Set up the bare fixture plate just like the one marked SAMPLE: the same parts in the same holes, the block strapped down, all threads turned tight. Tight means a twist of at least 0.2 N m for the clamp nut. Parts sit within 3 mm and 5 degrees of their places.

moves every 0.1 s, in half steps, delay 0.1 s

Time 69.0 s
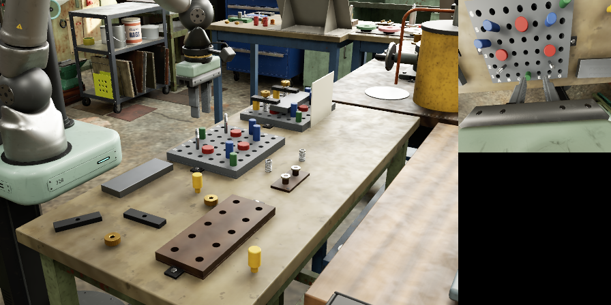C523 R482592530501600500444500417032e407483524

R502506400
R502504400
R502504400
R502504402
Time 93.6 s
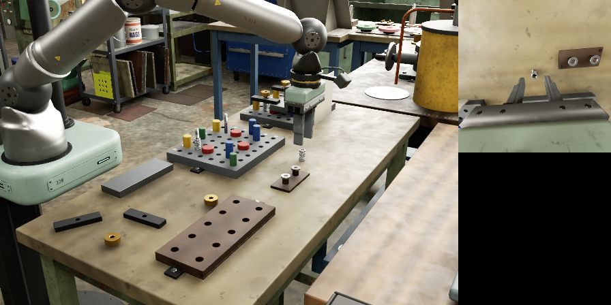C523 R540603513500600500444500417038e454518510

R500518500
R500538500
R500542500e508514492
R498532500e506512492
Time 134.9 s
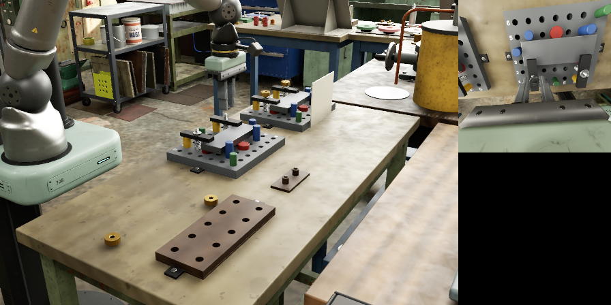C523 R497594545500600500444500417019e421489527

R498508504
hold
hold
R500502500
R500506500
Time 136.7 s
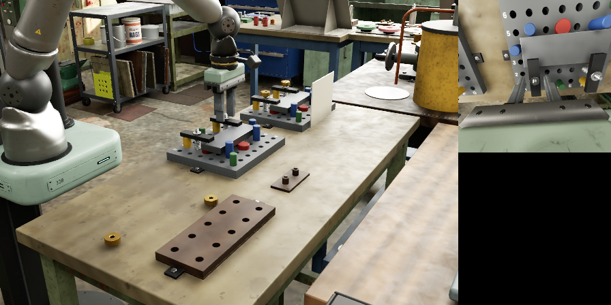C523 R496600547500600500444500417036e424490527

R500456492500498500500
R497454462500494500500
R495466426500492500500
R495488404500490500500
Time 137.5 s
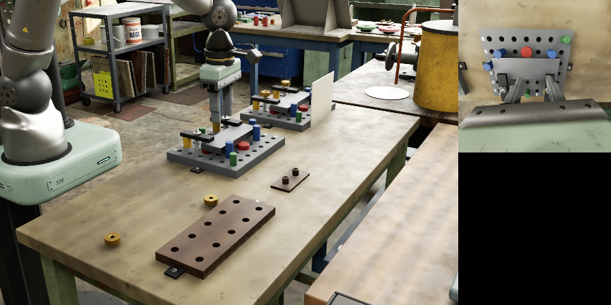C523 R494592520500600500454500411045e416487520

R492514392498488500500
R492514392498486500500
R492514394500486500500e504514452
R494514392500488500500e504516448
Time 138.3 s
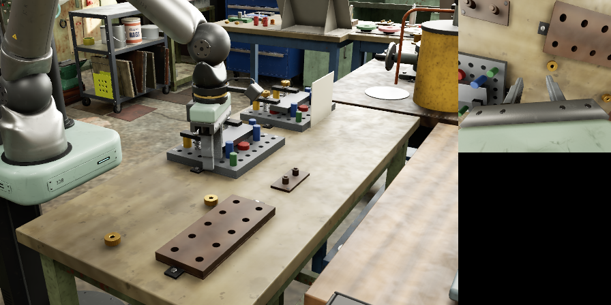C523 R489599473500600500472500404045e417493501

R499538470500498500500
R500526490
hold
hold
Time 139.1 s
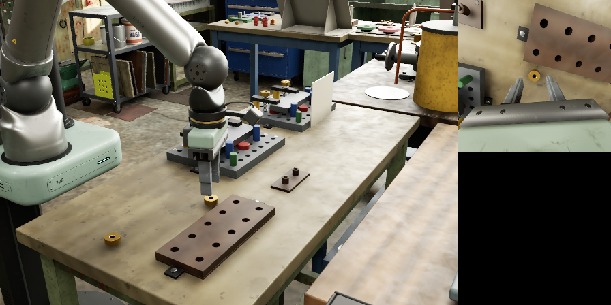C523 R489607464500600500476500403045e420497494

R500530502
R500516500
hold
R498500500
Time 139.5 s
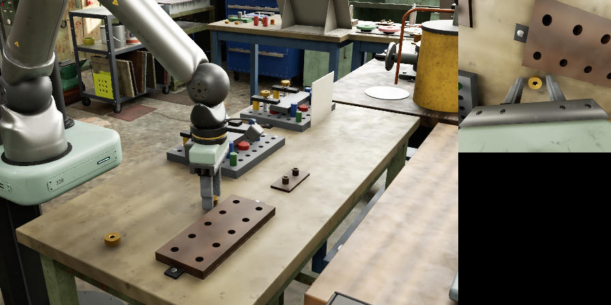C523 R489614465500600500476500403045e423500493

R500500500500498500460
R500500500500498500460
R500500500500500500463
hold
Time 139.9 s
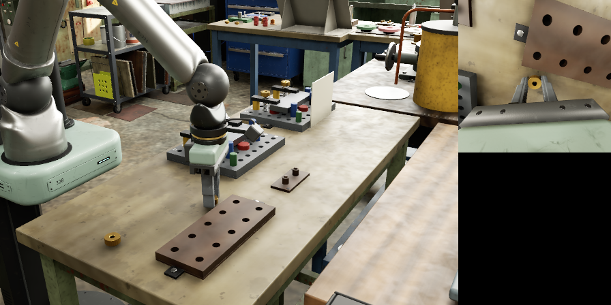C523 R489614465500600500476500403026e423500493

hold
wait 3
R500476502
R498452510500492500500
R491442538500470500500
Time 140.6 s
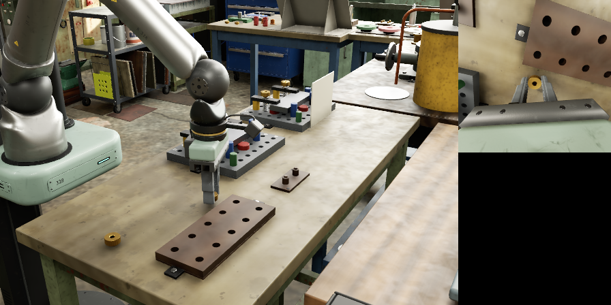C523 R489610465500600500477500403026e422499493

R486446569500446500500
R483456591500430500500
R482466599500422500500
R482472601500420500500
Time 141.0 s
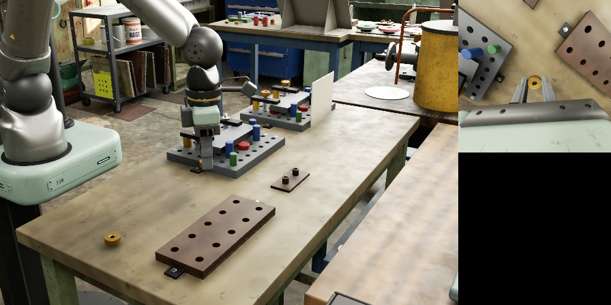C523 R486600481500600500521500402026e414491501

R482472601500420502500
R482472601500420502500
R482474601502420500500
R482476601502422500500
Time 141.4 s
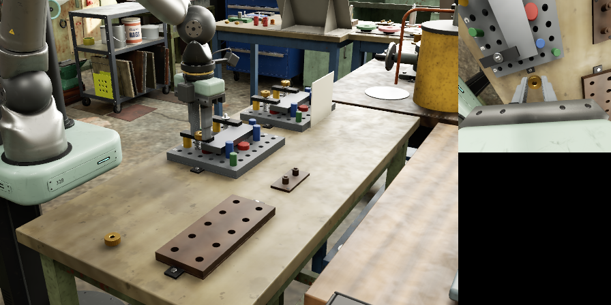C523 R482593504500600499574499432026e407486510

R483484593500426500500
R488506566500448500500
R493526534502472502500
R498520512502488502500
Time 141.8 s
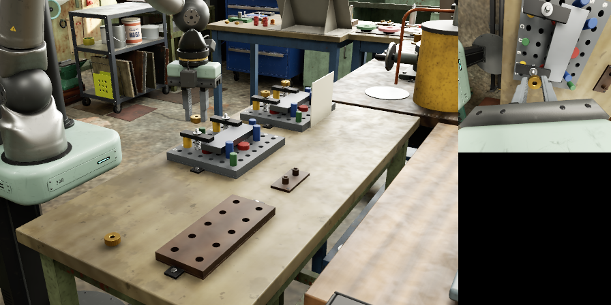C523 R479592521500600499596500473026e404483517

R498506504
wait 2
R500500500
hold
R500502500
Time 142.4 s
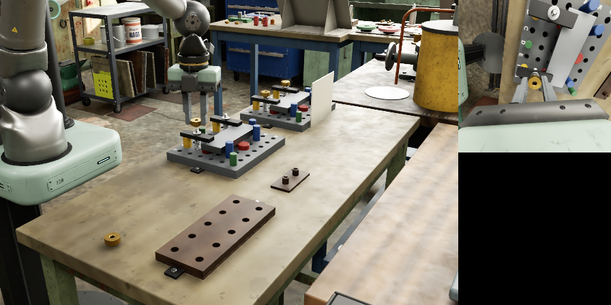C523 R479594522500600500597500476026e405484516

R500504500
R502508500
R502510500
R500510498
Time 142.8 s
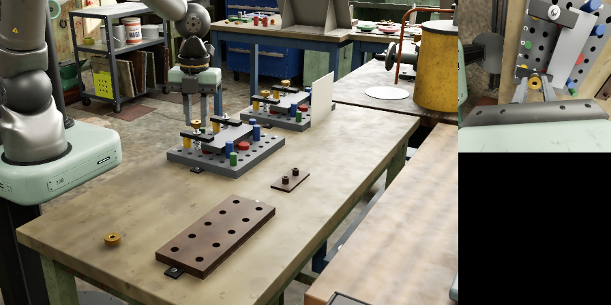C523 R479596522500600500597500476026e406484515

R500510498
R500508500
hold
hold
R500502500500534498500
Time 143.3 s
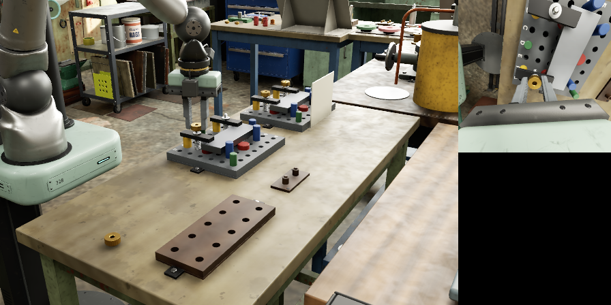C523 R479597522500600500597500476026e407485515

R500502500500572498500
R500502500500594500500
R500502500500604500500
R500502500500608500500
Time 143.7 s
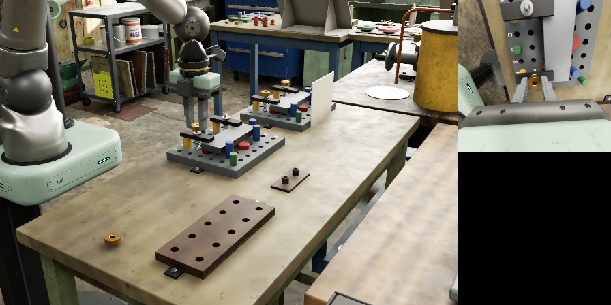C523 R479597522500600500577500436026e407484517

R500502500500610500500
R500502500500610500500
R500502500500608500500
R500502500500610500500
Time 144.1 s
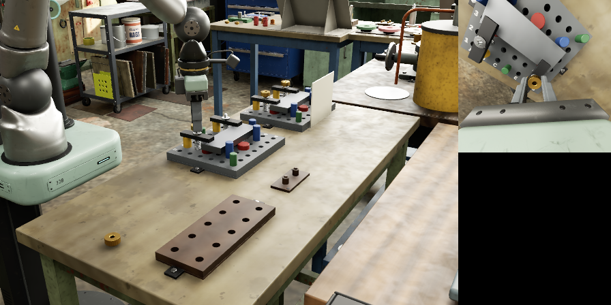C523 R480597522500600500503500400026e407484521

R500502500500610500500
R500502500500608500500
R500502502500610500500
R500502502500610500500
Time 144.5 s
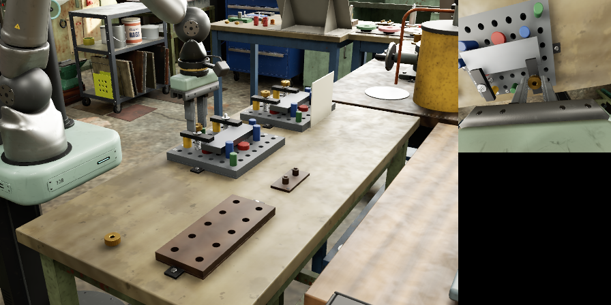C523 R479597521500600500428500430026e408484523

R500502502500608500500
R500502502500610498500
R500502502500610498500
R502502502500608500500
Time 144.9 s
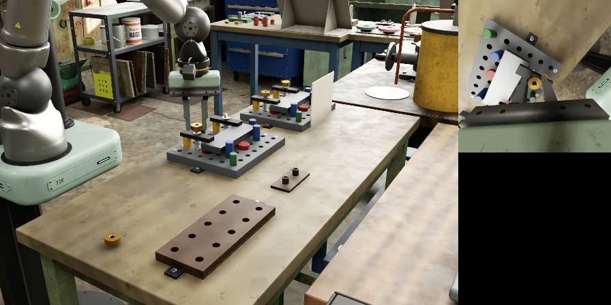C523 R479597521500600499400500508026e408483526

R502500502502608500500e502500500
R502500502500610498500
R502500500500608498500
R502500500500598498500
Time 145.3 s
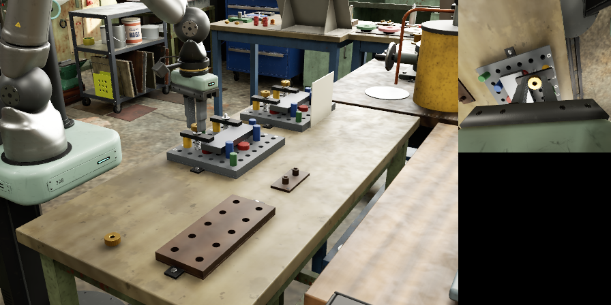C523 R479597521500600500439500579026e408483527

R502500500500582498500
R502500500500548500500
R502500500500516500500
hold
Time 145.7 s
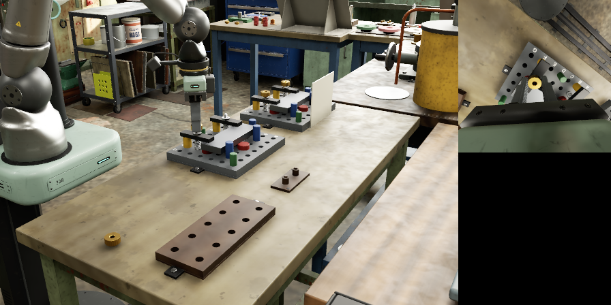C523 R479597521500600500493500600026e408483528

hold
R502500500500500498511
hold
hold
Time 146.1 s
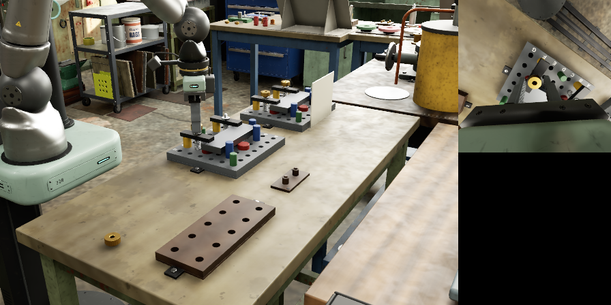C523 R479597521500600500494500600037e408483528

hold
R500500500500480500500
R500500500500446500500
R500500500500418500500
R500500500500402500500
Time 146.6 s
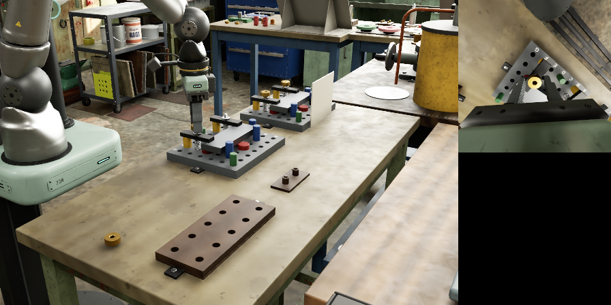C523 R479597521500600500475500597037e408483528

R500502500500394500500
R500502500500392500500
R500500500500390500500
R500500500498390500500
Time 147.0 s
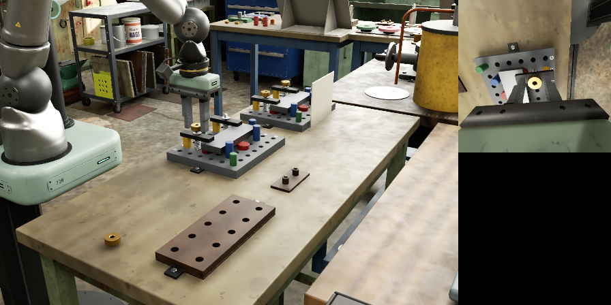C523 R479598521500600500414500551037e408483526

R500500500498390500500
R500500500500390502500
R500500500500392502500
R500500500500392500500
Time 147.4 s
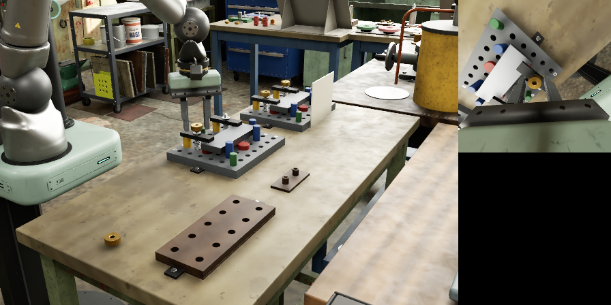C523 R479597521500600500405500469037e408484524

R500500500500390500500
R500500498500390500500e499502482
R500500500500392500500
R500500500500390500500
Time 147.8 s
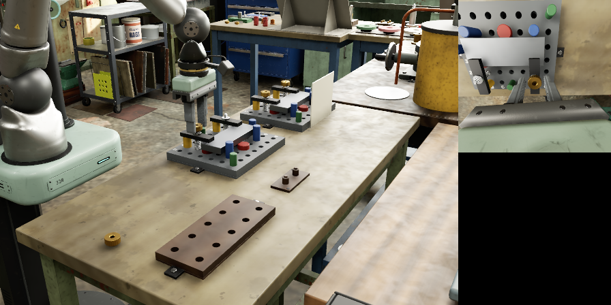C523 R479598521500600500460500409037e407484521

R500500502500390500500
R500500500500392500500
R500500500500390500500
R500500500500390500500
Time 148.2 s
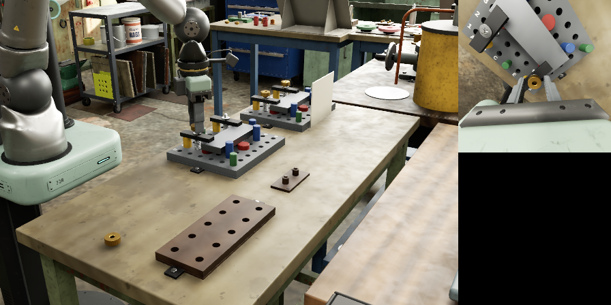C523 R479597521500600500541500409037e407484519

R500500500498392500500
R500500500498392500500
R500500500500390500500e499506472
R500500498500390500500
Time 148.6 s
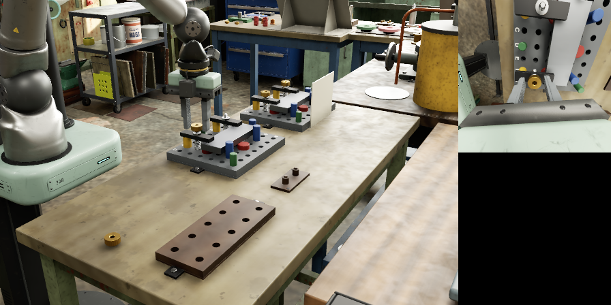C523 R479597522500600500595500470037e407485515

R500500498500392500500
R500500502500392500500
R500500500500390500500
R500500500500390500500
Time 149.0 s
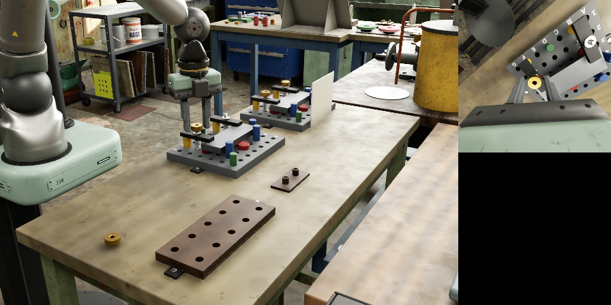C523 R479597521500600500586500551037e407486508

R500500500500398500500
R500500500500410500500
R500500500500434500500
R500500500500470500500
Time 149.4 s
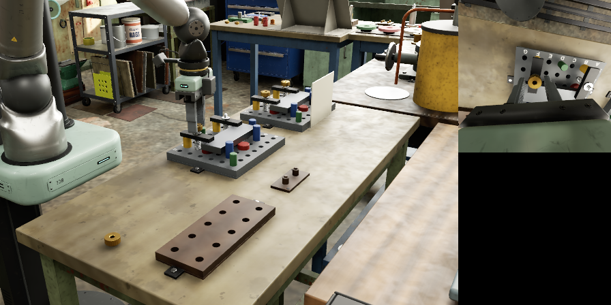C523 R479597521500600500525500597037e407489500

R500500500500494500463
hold
hold
hold
